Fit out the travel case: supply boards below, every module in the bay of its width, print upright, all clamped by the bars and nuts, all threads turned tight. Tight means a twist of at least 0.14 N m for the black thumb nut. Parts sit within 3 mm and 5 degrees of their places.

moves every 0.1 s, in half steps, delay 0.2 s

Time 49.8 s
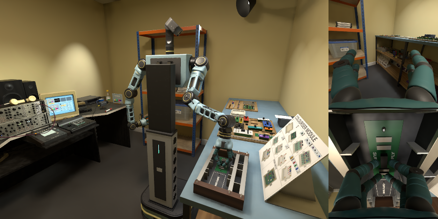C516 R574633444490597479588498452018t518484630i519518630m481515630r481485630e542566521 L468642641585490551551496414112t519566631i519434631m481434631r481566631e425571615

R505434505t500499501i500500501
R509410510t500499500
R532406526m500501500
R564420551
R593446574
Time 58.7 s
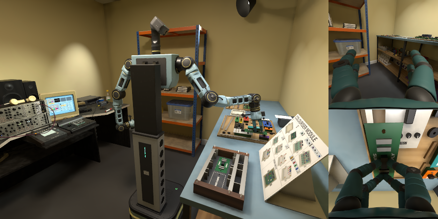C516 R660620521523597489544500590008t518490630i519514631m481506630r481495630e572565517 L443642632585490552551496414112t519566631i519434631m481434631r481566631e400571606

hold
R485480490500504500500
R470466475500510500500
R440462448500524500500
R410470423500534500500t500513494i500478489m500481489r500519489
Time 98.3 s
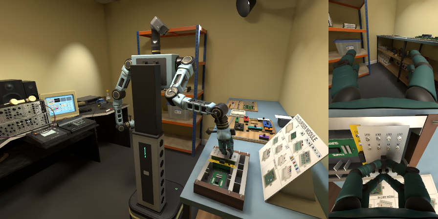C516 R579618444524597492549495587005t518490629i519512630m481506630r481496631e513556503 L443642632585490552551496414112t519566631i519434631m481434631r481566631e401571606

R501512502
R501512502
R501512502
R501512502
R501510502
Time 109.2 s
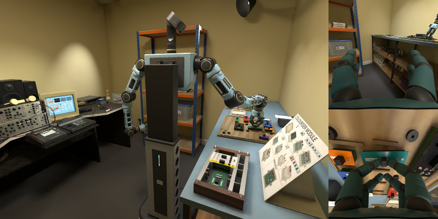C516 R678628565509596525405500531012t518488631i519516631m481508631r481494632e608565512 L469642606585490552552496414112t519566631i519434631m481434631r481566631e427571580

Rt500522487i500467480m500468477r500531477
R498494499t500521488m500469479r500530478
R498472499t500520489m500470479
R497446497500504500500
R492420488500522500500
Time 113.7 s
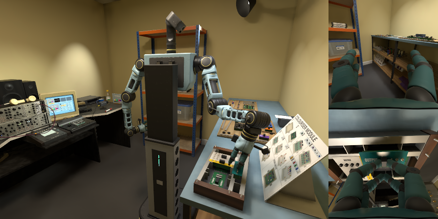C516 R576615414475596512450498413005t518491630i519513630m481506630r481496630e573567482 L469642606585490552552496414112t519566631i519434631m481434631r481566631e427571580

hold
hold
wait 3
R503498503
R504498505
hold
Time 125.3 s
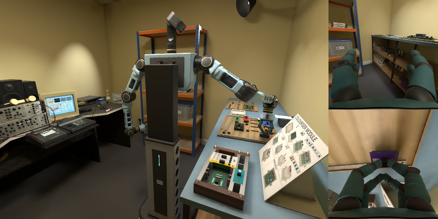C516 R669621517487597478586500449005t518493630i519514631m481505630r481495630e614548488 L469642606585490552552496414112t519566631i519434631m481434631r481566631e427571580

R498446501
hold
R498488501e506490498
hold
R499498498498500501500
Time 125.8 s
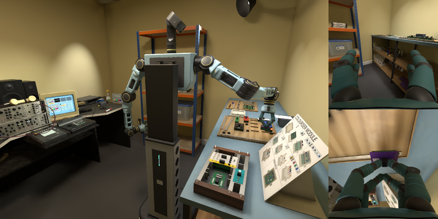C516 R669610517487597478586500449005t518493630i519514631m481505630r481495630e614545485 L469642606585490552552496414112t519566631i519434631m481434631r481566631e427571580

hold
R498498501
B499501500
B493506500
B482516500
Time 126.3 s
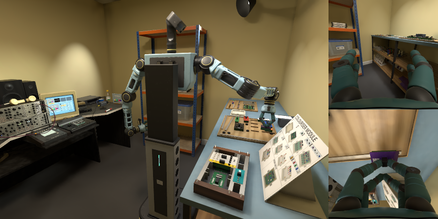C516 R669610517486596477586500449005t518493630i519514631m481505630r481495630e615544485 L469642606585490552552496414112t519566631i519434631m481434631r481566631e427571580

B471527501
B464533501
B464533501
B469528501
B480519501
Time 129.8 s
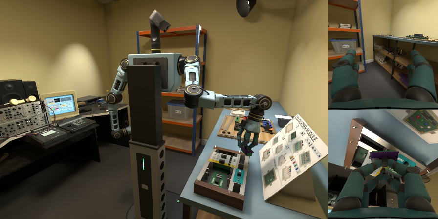C516 R589604428474597501494499400005t518492630i519514631m481505630r481495630e532545453 L444642596585490552552496415112t519566631i519434631m481434631r481566631e402571570

R414518374498550501500e501502502
R418520379498550501500
R428524393496544501500
R441528410496536501500
R461538440496524501500
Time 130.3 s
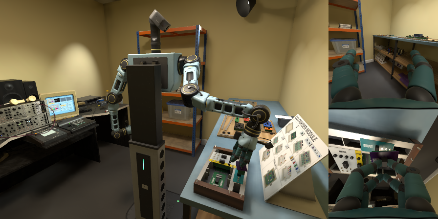C516 R572608402476597510459499409005t518492630i519514631m481505630r481495630e533544453 L444642596585490552552496415112t519566631i519434631m481434631r481566631e402571570

R479546468
R493536489496504501500
R499520498
hold
hold
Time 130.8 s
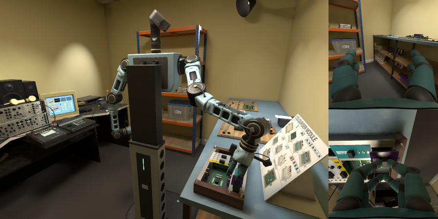C516 R568615396476596511451498413005t518492630i519514631m481505630r481495630e539543452 L444642596585490552552496415112t519566631i519434631m481434631r481566631e402571570

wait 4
R501500504
hold
hold
hold
R501498504499500498500
R503500505496502493500
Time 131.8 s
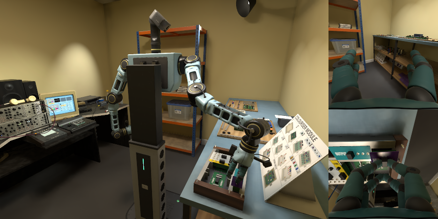C516 R568616396476597510452497413005t518492630i519514631m481505630r481495630e539544452 L444642596585490552552496415112t519566631i519434631m481434631r481566631e402571570

R502504508492504488500e471524514
R500508506e476526517
R499512504496502493500e489520513
R501512502
R501514502
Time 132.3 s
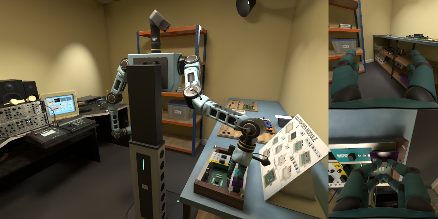C516 R568617397482598507450497414005t518492630i519514631m481505630r481495630e535547454 L444642596585490552552496415112t519566631i519434631m481434631r481566631e402571570

R502514501
R501514502
R501514502
R501512502
R501512502
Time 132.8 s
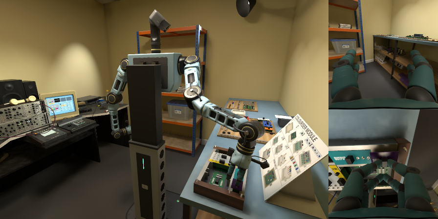C516 R568620397482598508450498414005t518492630i519514631m481505630r481495630e536548455 L444642596585490552552496415112t519566631i519434631m481434631r481566631e402571570

R501512502
R502510501
R502508501
R501506502
R501506502
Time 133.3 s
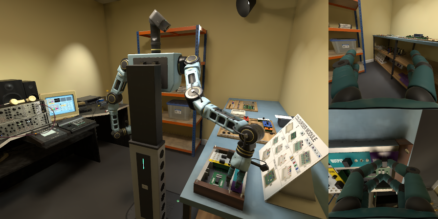C516 R568623397482598508450498414005t518492630i519514631m481505630r481495630e538548455 L444642596585490552552496415112t519566631i519434631m481434631r481566631e402571570

hold
R502502501
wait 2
R501500502t501515493i500472485m500477486r500523486
R502498501t500505498i500490496m500492496r500508496
Rt500499500i500501500m500501500r500499500
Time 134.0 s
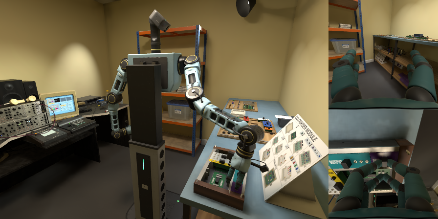C516 R568623397482598507450498414007t518491631i519515631m481506630r481494630e538549455 L444642596585490552552496415112t519566631i519434631m481434631r481566631e402571570

R502498501t500497500i500503500m500503500r500497500
Rt500495500i500505500m500505500r500495500
R501498502t500493500i500506500m500508500r500492500
Rm500508500
Rt501497500i500499500r500494501
R501486504500498500500i500496499
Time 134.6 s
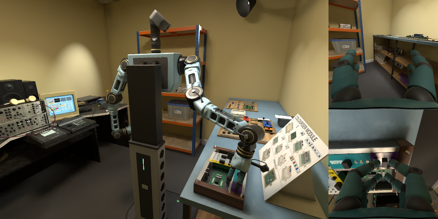C516 R569623397482598507450498413020t518484631i519521631m481513631r481487630e538549455 L444642596585490552552496415112t519566631i519434631m481434631r481566631e402571570

R503466510500494500500
R512452530500476500500i500497500
R526454566500446500500
R543466598501418502500
R554482622502398501500
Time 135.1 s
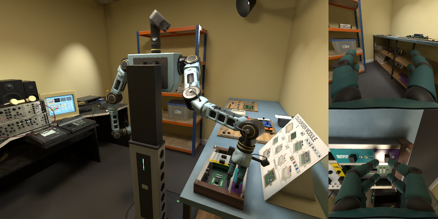C516 R571617401482598504461497408017t519484631i519517631m481516631r481484631e532549456 L444642596585490552552496415112t519566631i519434631m481434631r481566631e402571570

R561494633503388503500
R566500636503384503500e474522526
R568500637503384503500e487522522
R572500638503384503500e499514513
R575500639503384503500e509516510
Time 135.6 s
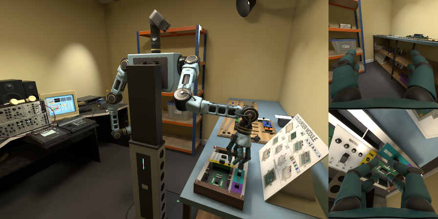C516 R585614430483598488546497411017t519484631i519517631m481516631r481484631e523552461 L444642596585490552552496415112t519566631i519434631m481434631r481566631e402571570

R577500641503384503500e519518507
R578500643501384502500
R578500645501384502500
R579500647501384502500e555504489
R579502648501384502500e565516501
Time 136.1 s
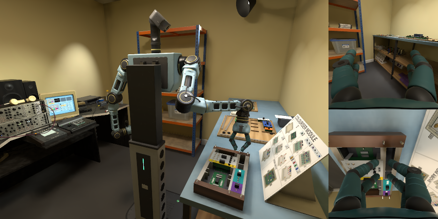C516 R601614459496597477597498477017t519484631i519517631m481516631r481484631e527555462 L444642596585490552552496415112t519566631i519434631m481434631r481566631e402571570

R580500652500384500500e575516503
R579500655500384500500
R577498655500384500500
R575500656500384500500
R574500658502384499500
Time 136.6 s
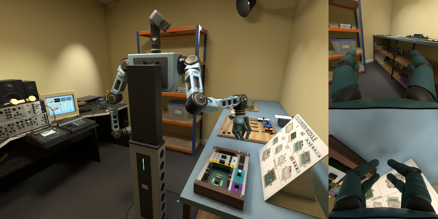C516 R619615491514597481581500558017t519484631i519517631m481516631r481484631e544557461 L444642596585490552552496415112t519566631i519434631m481434631r481566631e402571570

R572500661502384499500
R568498662502384499500
R567498662502384499500
R565498663501384498500
R563498663501384498500
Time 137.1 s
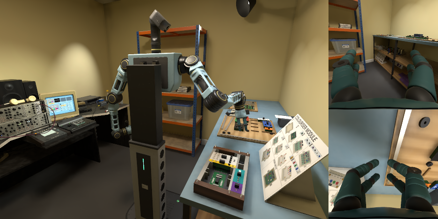C516 R633615522523597495518500598017t519484631i519517631m481516631r481484631e571554467 L444642596585490552552496415112t519566631i519434631m481434631r481566631e402571570

R560498662504384499500
R557498659504384499500
R555498649504390499500e575486608
R551502635503398497500e552504615
R542510611503416497500
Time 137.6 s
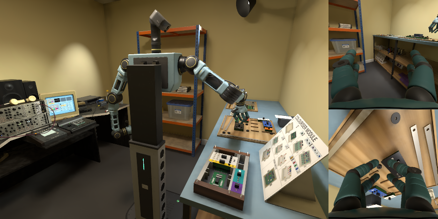C516 R646616560518597516432500573017t519484631i519517631m481516631r481484631e594549486 L444642596585491552552496415112t519566631i519434631m481434631r481566631e402571570

R528522581504438499500
R515524550504462499500
hold
R500506508
hold
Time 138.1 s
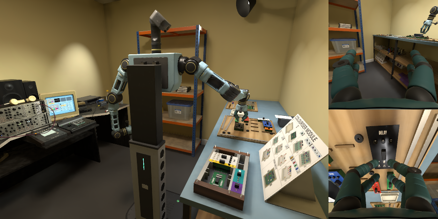C516 R651619574511597522410500544017t519484631i519517631m481516631r481484631e597551503 L444642596585491552552496415112t519566631i519434631m481434631r481566631e402571570

hold
hold
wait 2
R497498497
R495498495
hold
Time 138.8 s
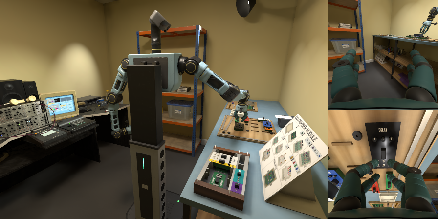C516 R651620574511597523410500544017t519484631i519517631m481516631r481484631e597552503 L444642596585490552552496415112t519566631i519434631m481434631r481566631e402571570

hold
hold
hold
R500510500500498500500
R500522500
R500530500
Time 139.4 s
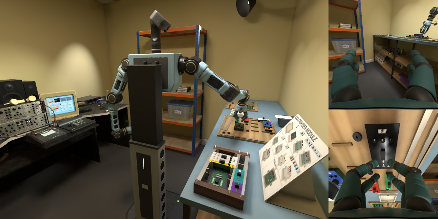C516 R651620574511597523410500544017t519484631i519517631m481516631r481484631e597552503 L444642596585490552552496415112t519566631i519434631m481434631r481566631e402571570

R498532501
R498528501
R498526501
hold
R498508499
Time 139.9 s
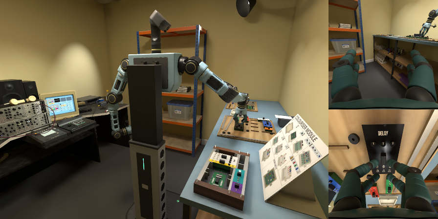C516 R651626574511597523410500544017t519484631i519517631m481516631r481484631e596554506 L444642596585491552552496415112t519566631i519434631m481434631r481566631e402571570

hold
hold
hold
Rt500505500i500495500m500496501r500505500
hold
Ri500495500m500496500r500505500
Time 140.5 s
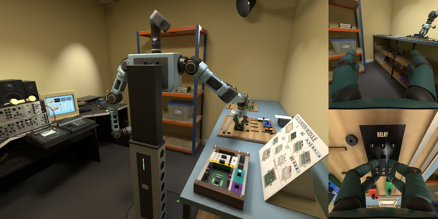C516 R651628574511597523410500544013t519486631i519515631m481515631r481486631e596554506 L444642596585490552552496415112t519566631i519434631m481434631r481566631e402571570

Rt499500500i500495500m500495500r500506500
Rt500499500i500499500m500494500r500505500
Rr500505500
Ri500500499m500495500r500505500
Rt500505498i500491496m500494497r500507497
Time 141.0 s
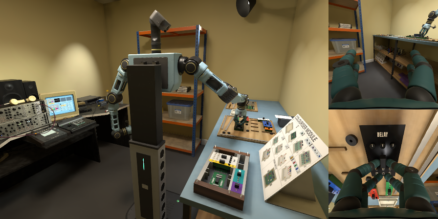C516 R651628574511597523410500544011t519486631i519513632m481508631r481492631e596554506 L444642596585490552552496415112t519566631i519434631m481434631r481566631e402571570

Rt500514494i500478489m500482489r500518489
Rt500521489i500468481m500471480r500528480
R499494498t500522488i500467479m500470479r500530478
R499472498r500529479
R498448494502504499500
R492430471500520500500i500467479
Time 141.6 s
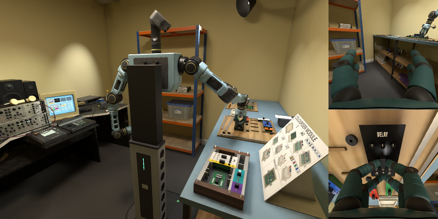C516 R651628574511597523410500544005t519489630i519510631m481505630r481496630e596554506 L444642596585491552552496415112t519566631i519434631m481434631r481566631e402571570

R483424438500542500500
R472436398501570502500e492458386
R465454369501592502500e472464375
R457470350501606502500e446484378
R455476340501612502500
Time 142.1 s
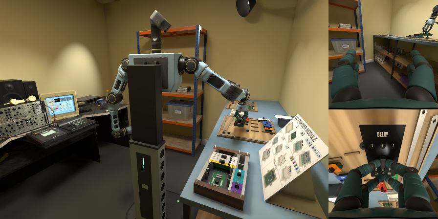C516 R649614563517597520425500566005t519489630i519510631m481505630r481496630e595547487 L444642596585490552552496415112t519566631i519434631m481434631r481566631e402571570

R453478334498616501500
R450480331498616501500
R447482332498618501500
R441484334498618501500
R435486335498618501500
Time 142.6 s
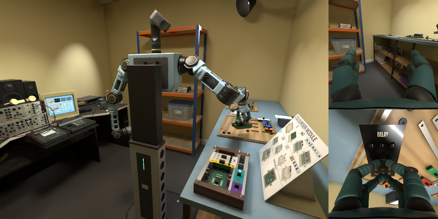C516 R639610529526597503497498600005t519489630i519510631m481505630r481496630e575550466 L444642596585490552552496415112t519566631i519434631m481434631r481566631e402571570

R429488337496618501500
R424488340496618501500
R419490344496618501500
R413492347498618501500
R410492350498618501500
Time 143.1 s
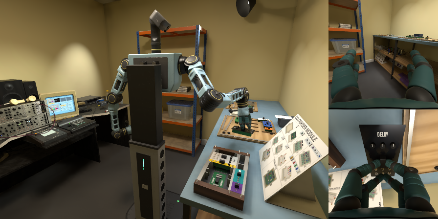C516 R623606491517597482579498562005t519489630i519510631m481505630r481496630e550554459 L444642596585490552552496415112t519566631i519434631m481434631r481566631e402571570

R405494356498618501500
R402496361499618502500
R398500366499618502500
R395502371499616502500
R390504376496616501500
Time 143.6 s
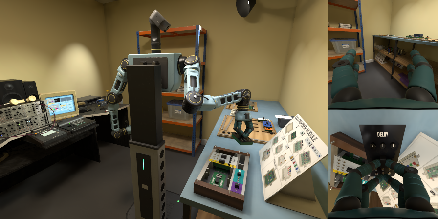C516 R603605460498597476598498481005t519489630i519510631m481505630r481496630e530556462 L444642596585490552552496415112t519566631i519434631m481434631r481566631e402571570

R387504381496614501500
R384506386499614502500
R385508390499614502500
R386510394499614502500e476498511
R389510395496612501500
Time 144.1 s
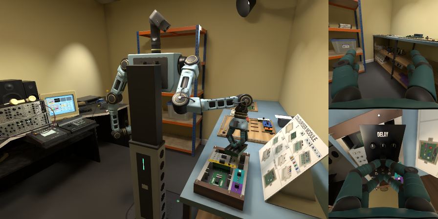C516 R580606435480597486552498414005t519489630i519510631m481505630r481496630e519558468 L444642596585490552552496415112t519566631i519434631m481434631r481566631e402571570

R391510397496612501500
R394512400498608501500
R408516411499596502500t500520489i500467478
R424520427499580502500
R450532451499554502500
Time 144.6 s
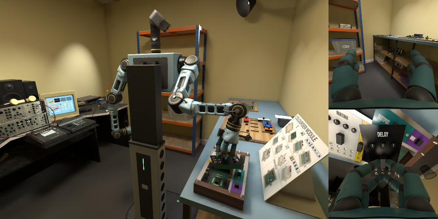C516 R559608416475597503482498402005t519489630i519510631m481505630r481496630e518557467 L444642596585490552552496415112t519566631i519434631m481434631r481566631e402571570

R470542475496532501500
R487534491
R496520499
hold
hold
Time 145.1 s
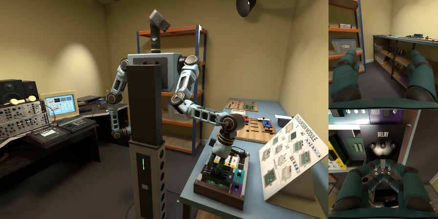C516 R551615407476597510452497413005t519489630i519510631m481505630r481496630e521556465 L444642596585490552552496415112t519566631i519434631m481434631r481566631e402571570

hold
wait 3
R502498506
hold
hold
hold
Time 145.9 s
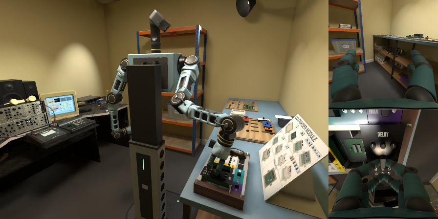C516 R551616408476597510452497413005t519489630i519510631m481505630r481496630e521557465 L444642596585490552552496415112t519566631i519434631m481434631r481566631e402571570

hold
R501500502
R496502501498498501500
R494506502
R494508502
R499510502500498500500
R501510502
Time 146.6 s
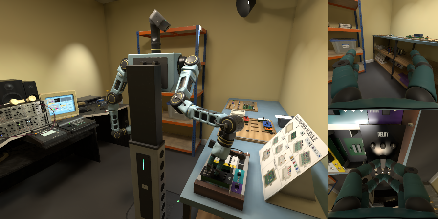C516 R550617408476597509452496412005t519489630i519510631m481505630r481496630e520557466 L444642596585490552552496415112t519566631i519434631m481434631r481566631e402571570

R501510502
R501512502t500520490
R501512502
R502512501
R502512501
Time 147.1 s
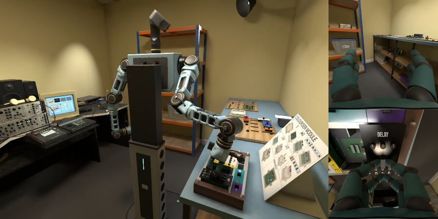C516 R550619408476597509453496412005t519489630i519510631m481505630r481496630e521557466 L444642596585490552552496415112t519566631i519434631m481434631r481566631e402571570

R502512501
R501510502
R501508502
R501506502
R502506501
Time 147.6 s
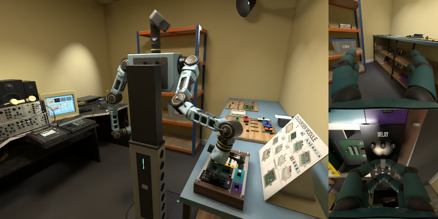C516 R550622408476597509453496412005t519489630i519510631m481505630r481496630e522558466 L444642596585490552552496415112t519566631i519434631m481434631r481566631e402571570

R502504501
hold
hold
Rt500515494i500473485m500477486r500523486
Rt500505498i500490496m500492496r500508496
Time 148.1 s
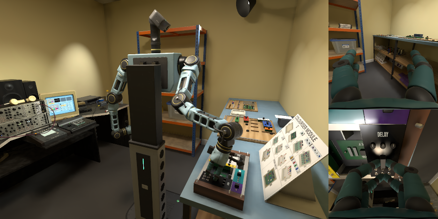C516 R550623408476597509453496412006t519488630i519511631m481506630r481495630e522558466 L444642596585490552552496415112t519566631i519434631m481434631r481566631e402571570

Rt500499500i500501500m500501500r500499500
Rt500497500i500503500m500503500r500497500
Rt500496500i500504500m500504500r500496500
hold
R501498502t500499500
Rm500506500r500493500
Ri500501500
R501490502t500500501i500501500m500505501r500494501
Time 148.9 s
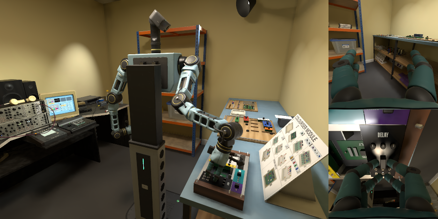C516 R550623408476597509453496412015t519484630i519515631m481510630r481491630e522558466 L444642596585490552552496415112t519566631i519434631m481434631r481566631e402571570

R500474500t500499501
R500458500
R501452502m500501500r500499500
R501460502
R501476502
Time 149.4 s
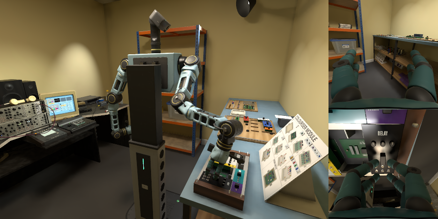C516 R550617408476597508453496412016t519484631i519516631m481516631r481484631e520557466 L444642596585490552552496415112t519566631i519434631m481434631r481566631e402571570

hold
hold
hold
hold
B503499500
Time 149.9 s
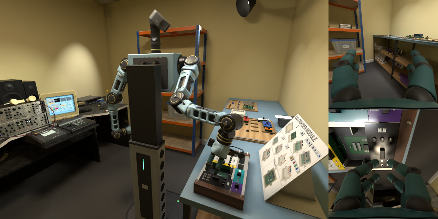C516 R550614408476597509453496412016t519484631i519516631m481516631r481484631e520556466 L444642596585490552552496415112t519566631i519434631m481434631r481566631e402571570

B513495500
B526489499
B539483499
B549479499
B555477498
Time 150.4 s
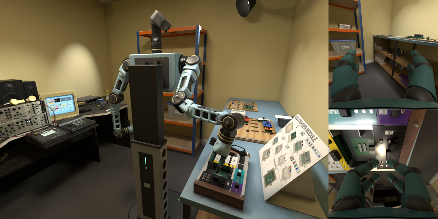C516 R559614416476597509453496412016t519484631i519516631m481516631r481484631e527557473 L454642605585490552552496415112t519566631i519434631m481434631r481566631e410571577

B556476498
B553477498
B546480499
B537485499
B524490499
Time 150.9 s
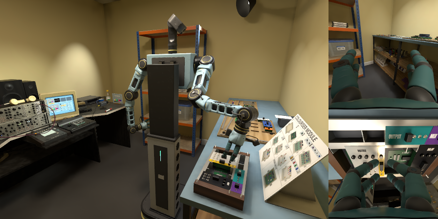C516 R580614435476597509452496412016t519484631i519516631m481516631r481484631e550556492 L476642623585491551551496414112t519566631i519434631m481434631r481566631e433571597

B511496500
hold
hold
hold
hold
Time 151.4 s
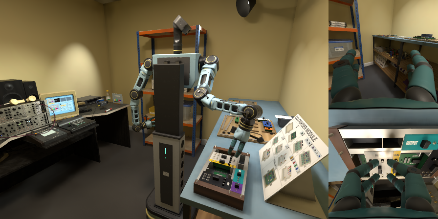C516 R584614438476597509452496412016t519484631i519516631m481516631r481484631e555556497 L480642627585490551551496414112t519566631i519434631m481434631r481566631e438571602

hold
hold
hold
hold
hold
